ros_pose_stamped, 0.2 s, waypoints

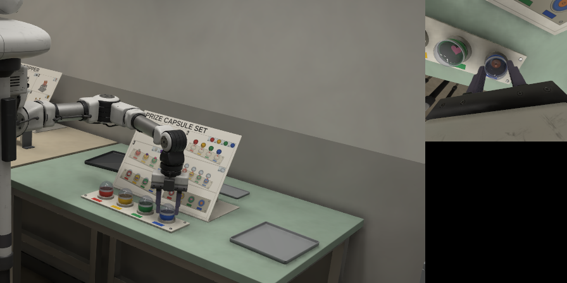R 526 -417 904, 0 0 -100, 56 -83 0, 47. Base. Camera -867 -1486 1610, 80 53 -26, 57 -81 10
pose: {position: {x: 0.5264, y: -0.4174, z: 0.9042}, orientation: {x: -0.956, y: -0.294, z: 0.000, w: 0.002}}
gripper: {position: 0.0471}
base: {forward: 0.0000, left: 0.0000, turn_left: 0.000}

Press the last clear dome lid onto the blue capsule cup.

pose: {position: {x: 0.5264, y: -0.4175, z: 0.9029}, orientation: {x: -0.956, y: -0.294, z: 0.000, w: 0.003}}
gripper: {position: 0.0601}
base: {forward: 0.0001, left: 0.0000, turn_left: 0.000}
